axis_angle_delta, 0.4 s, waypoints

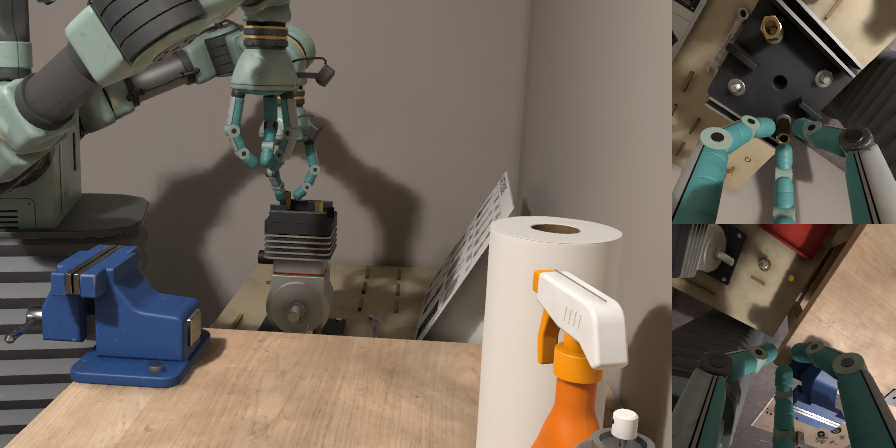R 399 -215 349, 0 0 -100, -25 -97 0, 16, tips 0 -16 147, 14 9 147, -14 8 146. L 460 64 255, 1 0 -100, -58 -82 -1, 21, tips 0 18 146, 16 -9 146, -16 -10 146. Base. Camera 314 -1334 494, 16 97 -21, 99 -16 3

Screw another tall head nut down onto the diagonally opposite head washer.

right position: 0.0 0.0 0.0; gripper: 1.6; thumb: 0.0 0.0 0.0; index: 0.0 0.0 0.0; middle: 0.0 0.0 0.0
left position: 0.0 0.0 -0.1; rotation: 0.00 0.00 1.00 58.8; gripper: 2.2; thumb: 0.0 0.0 0.0; index: 0.0 -0.1 0.1; middle: -0.1 0.0 0.0
base: 0.0 0.0 0.0
